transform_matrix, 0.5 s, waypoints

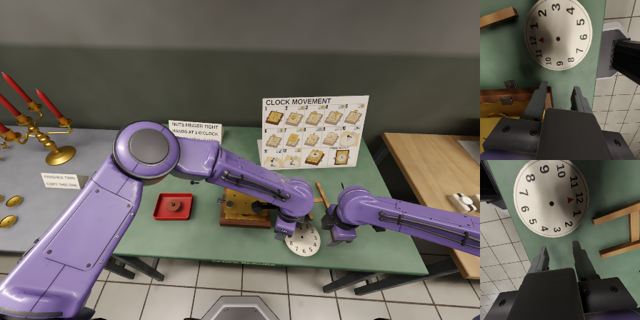R 351 -286 50, 0 0 -100, 100 -6 0, 44. L 362 -131 71, 0 1 -100, -95 31 1, 44. Base. Head 0 50. Camera 127 0 696, 64 0 -77, 0 -100 0
right matrix: 0.058 0.998 -0.003 0.351 0.998 -0.058 0.003 -0.286 0.003 -0.003 -1.000 0.050; gripper: 0.044
left matrix: -0.306 -0.952 -0.003 0.362 -0.952 0.306 0.011 -0.131 -0.010 0.006 -1.000 0.071; gripper: 0.044
base: 0.000 0.000 0.000
head: 0.000 0.874

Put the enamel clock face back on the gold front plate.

right matrix: 0.058 0.998 -0.003 0.351 0.998 -0.058 0.004 -0.286 0.004 -0.003 -1.000 0.050
left matrix: -0.057 -0.998 -0.003 0.360 -0.998 0.057 0.001 -0.136 -0.001 0.003 -1.000 0.050
